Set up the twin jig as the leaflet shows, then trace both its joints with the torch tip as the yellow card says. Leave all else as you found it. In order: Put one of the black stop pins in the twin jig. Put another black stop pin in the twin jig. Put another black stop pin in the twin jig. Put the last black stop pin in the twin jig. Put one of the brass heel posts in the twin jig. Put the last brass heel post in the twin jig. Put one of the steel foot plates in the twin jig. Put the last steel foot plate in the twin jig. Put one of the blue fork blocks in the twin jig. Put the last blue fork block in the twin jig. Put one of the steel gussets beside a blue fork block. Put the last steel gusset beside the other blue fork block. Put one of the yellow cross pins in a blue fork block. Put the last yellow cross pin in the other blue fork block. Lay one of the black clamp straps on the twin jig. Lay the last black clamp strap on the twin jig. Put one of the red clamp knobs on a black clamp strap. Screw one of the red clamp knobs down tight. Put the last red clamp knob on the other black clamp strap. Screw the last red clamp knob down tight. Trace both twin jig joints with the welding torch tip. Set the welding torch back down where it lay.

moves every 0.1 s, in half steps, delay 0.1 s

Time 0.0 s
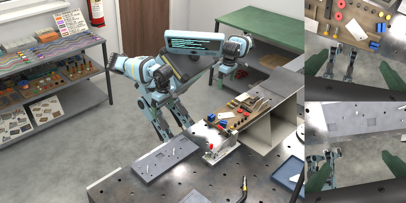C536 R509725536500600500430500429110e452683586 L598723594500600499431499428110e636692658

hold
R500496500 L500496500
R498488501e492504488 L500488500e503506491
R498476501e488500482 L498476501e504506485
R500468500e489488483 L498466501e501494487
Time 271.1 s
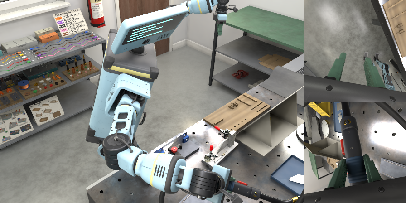C536 R564708414556569546463571440035e467679429 L600686682501600500494500400039e528658688

R502454539534534518500
R503452544533534517500
R502458549533534517500
R502460557536534517500
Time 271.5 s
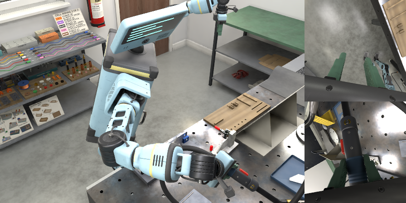C536 R565698423558566547440574470035e464676430 L600686682501600500494500400039e528658688

R502462561536534517500
R502464564534534518500
R501466569534532518500
R501468574536532517500
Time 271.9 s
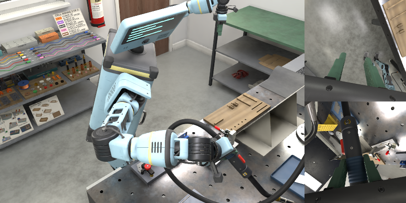C536 R565691436561562548427568506035e459671432 L600686682501600500494500400039e528658688

R502470578537532519500
R501472581537532519500e487480509
R501474584537532519500e490488507
R501474584537530519500e492480510
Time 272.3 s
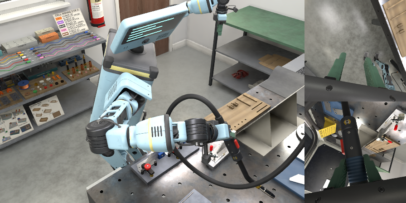C536 R566686453564559549423550539035e455665434 L600686682501600500494500400039e528658688

R500476582534528518500e498474511
R501478577533526517500e502484506
R500482558525520512500e502488503
R500488539517514508500e503488505
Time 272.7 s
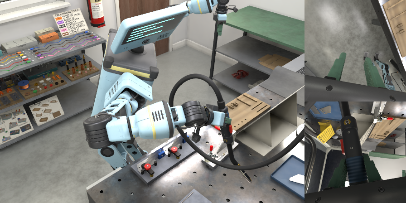C536 R566682471566556550429526565035e454661435 L600686682501600500494500400039e528658688

R499490520509508503500
hold
hold
R497496499504500502500
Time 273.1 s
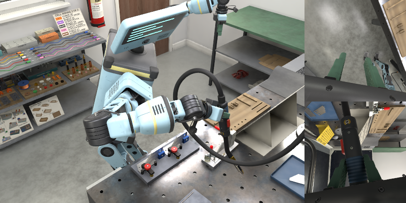C536 R567681476567555550432519571035e453660436 L600686682501600500494500400039e528658688

hold
hold
R500494500501502502500
hold
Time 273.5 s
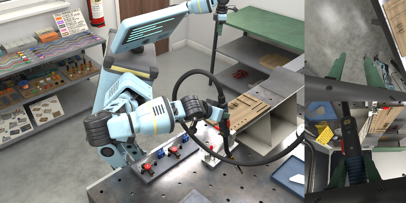C536 R567681476567555550432518571035e454660436 L600686682501600500494500400039e528658688

hold
hold
hold
hold
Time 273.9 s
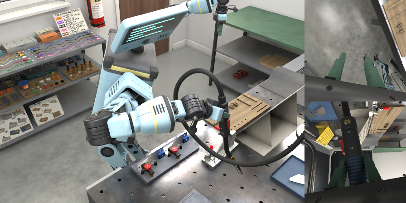C536 R567681476567555550432518571035e454659436 L600686682501600500494500400039e528658688

B499500500
B495502500
B489506499
B481511499
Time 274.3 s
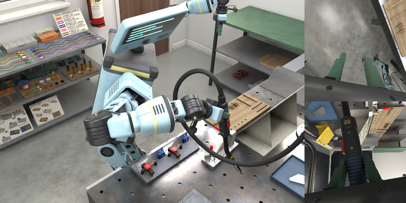C536 R566681476567555550432518571035e453660436 L600686682501600500494500400039e527658688

B472515499
B465518499
B459521498
B454524498
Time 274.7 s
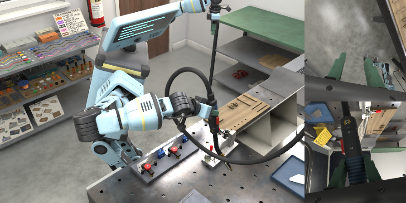C536 R552681483567555550432518571035e436660444 L586686689501600500494500400039e512658696

B449527497
B445529497
B442530498
B440531498
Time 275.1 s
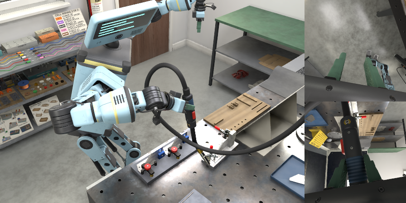C536 R531681492567555549433518572035e418660453 L567686697501600500493500400039e495658704

B439532497
B439532497
B440531497
B442530497
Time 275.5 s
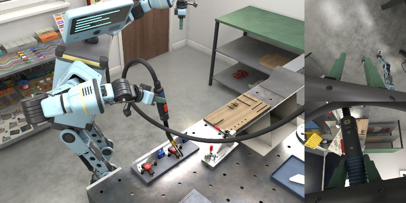C536 R499681506568555549433517573035e382660469 L537686711501600499492500400039e462658720

B445529498
R497496499 B448527498
B453525498
B459522498
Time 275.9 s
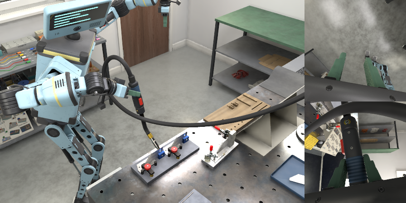C536 R474681517568555548434518573035e358660481 L514686722501600499491499400039e439658731

B465518498
B472514499
B479511499
B487507499
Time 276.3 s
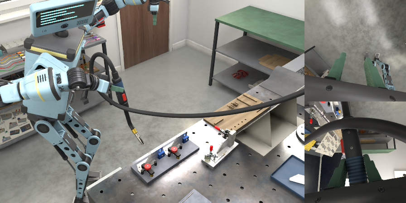C536 R460680524568555548434518573035e347660487 L501686729501600499491499400039e429658736

B495503500
hold
hold
hold
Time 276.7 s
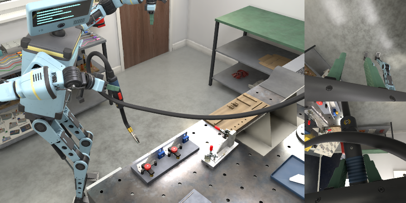C536 R457681525568556548434517573035e343659489 L498686730501600499491499400039e425658738

hold
hold
hold
hold
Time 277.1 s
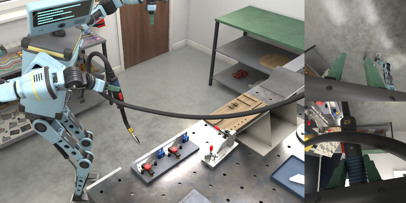C536 R457681525568556548434517573035e344659488 L498686730501600499491500400039e426658738

R498496501503500501500
hold
R496494501
hold
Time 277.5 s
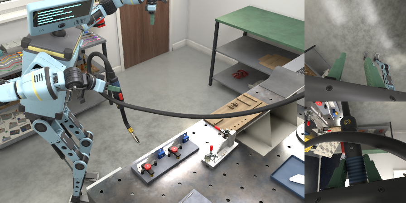C536 R457681525567556549434516573035e344660488 L498686730501600500491500400039e426658738

hold
hold
R499496503
R509500511
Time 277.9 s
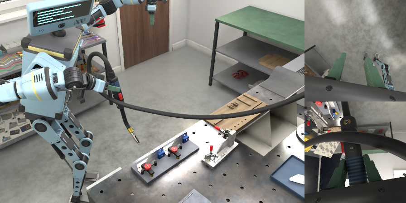C536 R458681525567556549434516574035e344660488 L498686730501600500491500400039e426658738

R523508520
R542516534
R556522544
R557522546e572504488
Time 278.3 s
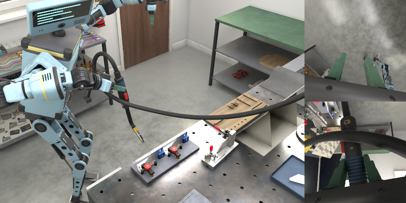C536 R465685531567556548434516573035e350659487 L498686730501600500491500400039e426658738

R553522544e569502492
R551520540e565492500
R550518539500502500500
R551518540e563456523
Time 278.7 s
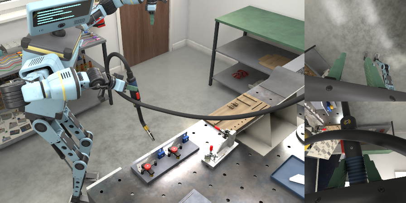C536 R477691540567556549434516574035e365658486 L498686730501600500491500400039e425658738

R557518546501500497500e571442534
R562526550
R559528545
R546530532
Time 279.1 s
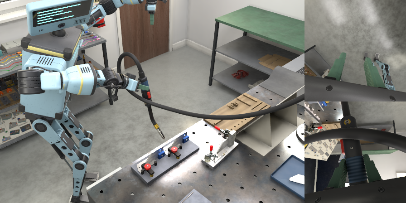C536 R490697550568555548434516574035e381648492 L498686730501600500491500400039e425658738

R530524516
R514520503
R503512498
hold
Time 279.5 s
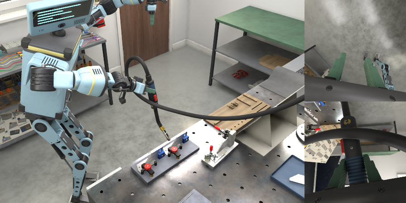C536 R496704553568556548434516574035e392648496 L498686730501600500491500400039e426658738

R498494501
hold
hold
hold
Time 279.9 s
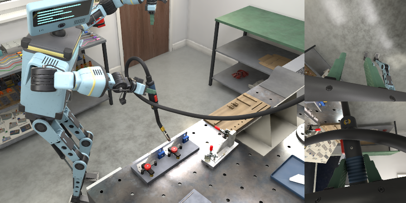C536 R496704553568556548434516574035e392648496 L498686730501600499491500400039e425658738

hold
hold
hold
hold
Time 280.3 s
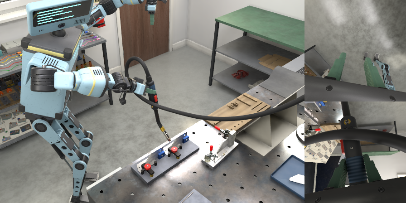C536 R496704552568556548434516574035e392648496 L498686730501600499491500400039e426658738

R498496501
R502498499
R502498496
R503496493
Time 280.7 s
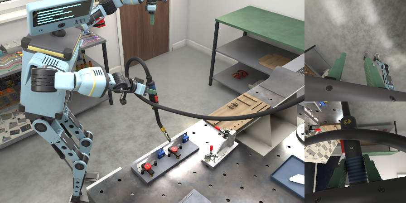C536 R497705552568556548434516574035e393649496 L498686730501600499491500400039e426658738

R499498496
R499498498
hold
R500498500
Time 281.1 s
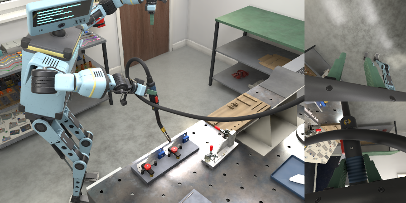C536 R497705552568556548434516574035e393650495 L498686730501600499491500400039e425658738

hold
R499498498
hold
R497492502
R497484507
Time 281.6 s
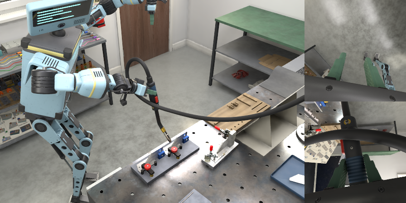C536 R497705551568556548434516574035e393650495 L498686730501600499491500400039e426658738

R502476506
R512476504
R529486500
R540496499
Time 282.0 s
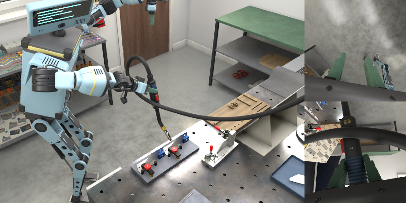C536 R500702552568556548434517573035e395649496 L498686730501600499491500400039e425658738

R535500498
R518500498
R503498498
R499494498
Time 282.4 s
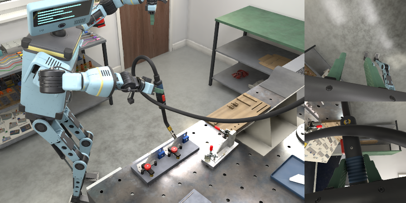C536 R506704552568556548434517573035e400651497 L498687730501600500491500400039e426658738

R497494499
hold
hold
hold
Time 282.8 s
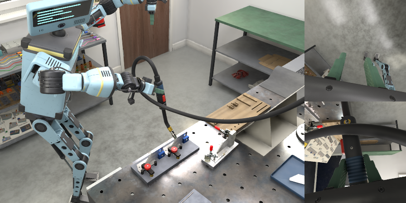C536 R506704551568556548434517574035e400652497 L498686730501600499491500400039e425658738

hold
hold
R497494499
R496494498
R493496497
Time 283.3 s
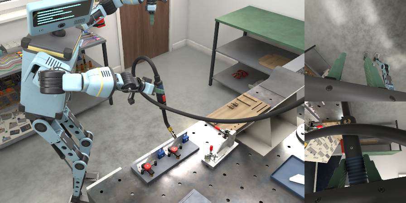C536 R506704551568556548434517574035e400652497 L498686730501600499491500400039e425658738

R489496495
R487496492
R483494489
R483494489
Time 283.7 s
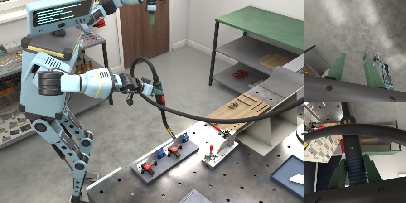C536 R505704550568556548434517574035e398653496 L498686730501600499491500400039e426658738

R483494489
R482494491
R481496489
R482494488
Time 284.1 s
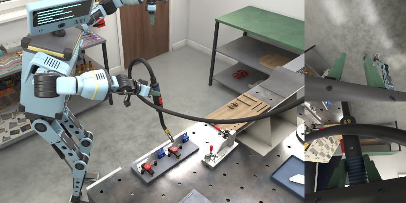C536 R501704547568556548434517574035e395653494 L498686730501600499491499400039e425658738

R482494488
R482494491
R482494491
R483494489
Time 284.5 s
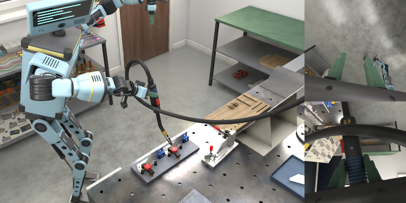C536 R498704545568556548434517574035e391655492 L498686730501600499491500400039e425658738

R483494489
R484494491
R487494494
R492494496
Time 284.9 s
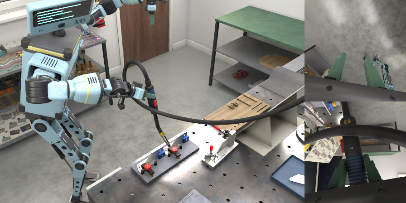C536 R495704542568556548434517574035e387656490 L498686730501600499491500400039e425658738

hold
hold
hold
R497494502
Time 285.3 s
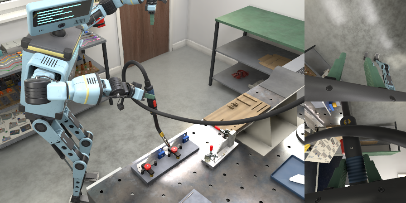C536 R495704542568556548434517574035e386657489 L498686730501600499491500400039e425658738

hold
hold
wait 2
R495490503
R492484506
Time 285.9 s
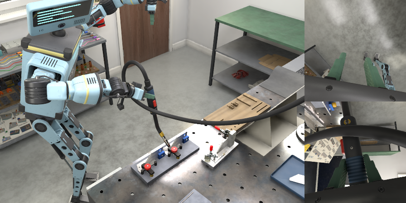C536 R495704542568556548434517574035e386657489 L498686730501600499491500400039e426658738

R484476513
R475472517
R455472504
R435478486
